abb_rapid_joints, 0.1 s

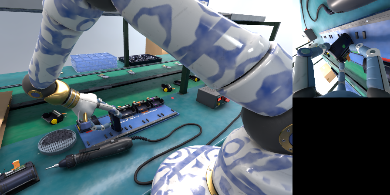R joints -31 52 -2 87 -38 76 15, 502 69 70, -7 -75 -66, 80 36 -49, 60, tips 0 -40 146, 28 16 145, -35 22 146. Torso joints 479. Base. Camera 41 283 399, 69 -57 -44, -63 -78 3
MoveAbsJ [-30.5,51.9,-2.1,87.3,-37.9,76.3,14.9], vmax, fine, tool0;
g_MoveTo 59.8;
Set_thumb [0.0,-40.2,146.4];
Set_index [28.1,16.1,145.2];
Set_middle [-34.9,21.9,146.4];
Set_torso [479.0];
Set_base [0.0,0.0,0.0];

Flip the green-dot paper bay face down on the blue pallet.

MoveAbsJ [-26.7,48.8,-0.7,87.3,-35.3,73.6,11.7], vmax, fine, tool0;
g_MoveTo 44.8;
Set_thumb [0.0,-35.2,145.5];
Set_index [28.7,16.2,144.9];
Set_middle [-28.5,15.5,145.2];
Set_base [0.1,0.0,0.0];
